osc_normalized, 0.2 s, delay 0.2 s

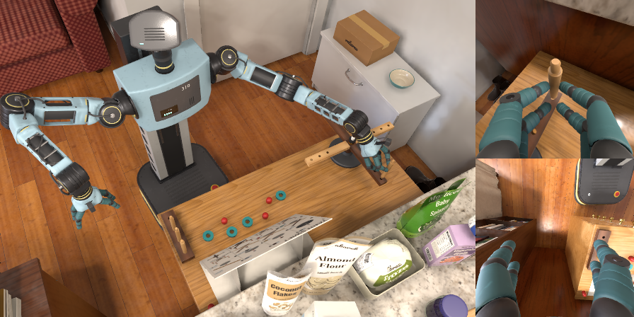R 322 -426 932, 0 0 -100, 0 100 0, 112, tips 19 -66 131, 19 66 131, -19 66 131, -19 -66 131. L 692 553 845, 68 25 -69, 37 -93 3, 12, tips 18 13 132, 19 -15 131, -19 -13 131, -19 10 130. Base. Camera 1011 -355 2087, -44 31 -84, 56 83 2

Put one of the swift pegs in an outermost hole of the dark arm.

[0.000, 0.000, 0.000, 0.000, 0.000, 0.000, -1.00, 0.000, 0.000, 0.000, 0.000, 0.000, 0.000, 0.000, 0.000, 0.000, 0.000, 0.000, 0.000, -0.001, 0.001, -0.036, 0.000, 0.000, 0.000, 0.86, 0.000, 0.000, 0.000, 0.000, 0.000, 0.000, 0.000, 0.000, 0.000, 0.000, 0.000, 0.000, 0.000, 0.000, 0.000]
